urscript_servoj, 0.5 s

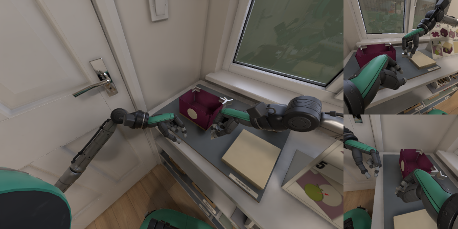R joints 75 58 -69 124 76 -51 41, 446 -34 102, -25 38 -89, 85 52 -1, 0, tips 15 39 124, 16 55 125, 7 44 65, -10 41 57, -22 41 52. L joints 8 36 -4 127 85 -65 0, 404 81 92, -22 -67 -71, -80 54 -26, 5, tips 15 -32 125, 15 -61 125, 6 -44 74, -10 -40 66, -22 -39 60. Torso joints 173. Base. Camera 178 26 456, 65 24 -72, 28 -96 -6
servoj([1.3014, 1.0039, -1.2116, 2.1568, 1.3260, -0.8907, 0.7120]) # right
rq_move(255) # right
set_thumb([0.015, 0.039, 0.124]) # right
set_index([0.016, 0.055, 0.125]) # right
set_middle([0.007, 0.044, 0.065]) # right
set_ring([-0.010, 0.041, 0.057]) # right
set_little([-0.022, 0.041, 0.052]) # right
servoj([0.1455, 0.6292, -0.0623, 2.2141, 1.4834, -1.1296, -0.0046]) # left
rq_move(241) # left
set_thumb([0.015, -0.032, 0.125]) # left
set_index([0.015, -0.061, 0.125]) # left
set_middle([0.006, -0.044, 0.074]) # left
set_ring([-0.010, -0.040, 0.066]) # left
set_little([-0.022, -0.039, 0.060]) # left
set_torso([0.173])
set_base([0.000, 0.000, 0.0000])

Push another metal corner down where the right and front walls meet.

servoj([1.3284, 0.9182, -1.1914, 2.2344, 0.9488, -1.0868, 1.3101]) # right
rq_move(254) # right
set_thumb([0.016, 0.052, 0.119]) # right
set_index([0.019, 0.041, 0.120]) # right
set_middle([0.007, 0.045, 0.063]) # right
set_ring([-0.010, 0.044, 0.055]) # right
set_little([-0.021, 0.041, 0.052]) # right
set_thumb([0.016, -0.033, 0.125]) # left
set_little([-0.021, -0.039, 0.059]) # left
set_base([0.000, 0.000, -0.0001])
